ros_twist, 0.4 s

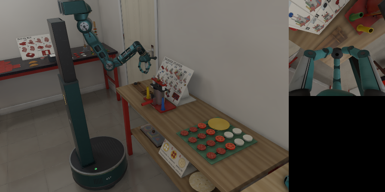R 494 -114 197, 1 0 -100, -97 -26 0, 28, tips 0 -22 152, 20 12 152, -18 11 152. Base. Camera -345 -1714 906, 40 79 -46, 88 -48 -5

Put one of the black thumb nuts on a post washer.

twist: {linear: {x: -0.018, y: -0.192, z: 0.131}, angular: {x: -0.01, y: 0.00, z: -0.35}}
gripper: {position: 0.013}
thumb: {thumb_x: 0.000, thumb_y: -0.009, thumb_z: 0.004}
index: {index_x: 0.010, index_y: 0.005, index_z: 0.005}
middle: {middle_x: -0.012, middle_y: 0.007, middle_z: 0.005}
cmd_vel: {linear: {x: 0.000, y: 0.000}, angular: {z: 0.000}}
